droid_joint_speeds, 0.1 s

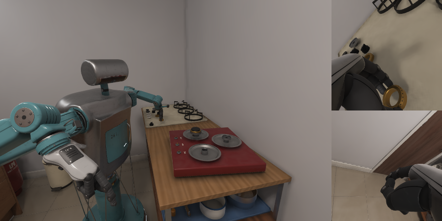R joints 124 102 -81 130 -97 85 -144, 402 -440 233, 0 0 -100, 99 -17 0, 0, tips 32 78 95, 29 110 121, 5 40 64. L joints 100 128 -104 136 47 -96 120, 191 583 52, 0 -1 -100, 32 -95 1, 38, tips 15 -19 124, 22 -73 125, 4 -71 125. Torso joints 195. Base. Camera 685 -654 529, -32 90 -29, 94 32 -5

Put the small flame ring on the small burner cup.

[0.01, 0.01, 0.01, 0.00, 0.01, 0.00, -0.01, 1.00, 0.000, 0.000, 0.000, 0.000, 0.000, 0.000, 0.000, 0.000, 0.000, -0.07, -0.45, 0.58, 0.23, 0.36, -0.40, -0.07, 0.76, 0.000, 0.000, 0.000, 0.000, 0.000, 0.000, 0.000, 0.000, 0.000, -0.002, 0.000, 0.000, 0.00]
